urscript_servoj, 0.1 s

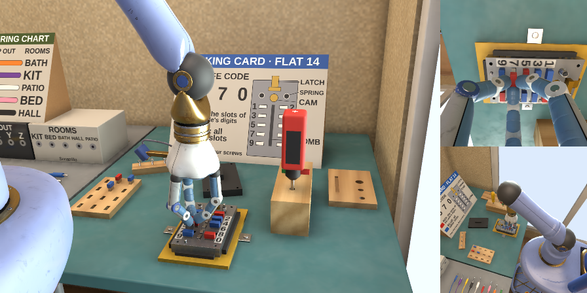R joints -2 51 -41 125 70 35 -65, 357 -190 819, -1 5 -100, 88 -48 -3, 4, tips 0 -12 145, 10 5 146, -7 3 144. Torso joints 583. Base. Camera -249 -402 1197, 90 23 -36, 24 -97 -4
servoj([-0.0360, 0.8847, -0.7224, 2.1892, 1.2167, 0.6182, -1.1339])
rq_move(247)
set_thumb([0.000, -0.012, 0.145])
set_index([0.010, 0.005, 0.146])
set_middle([-0.007, 0.003, 0.144])
set_torso([0.583])
set_base([0.000, 0.000, 0.0000])

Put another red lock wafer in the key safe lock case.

servoj([-0.0260, 0.8932, -0.7137, 2.1836, 1.2258, 0.6149, -1.1423])
rq_move(255)
set_thumb([0.000, -0.003, 0.141])
set_index([0.003, -0.002, 0.141])
set_middle([-0.003, 0.000, 0.142])
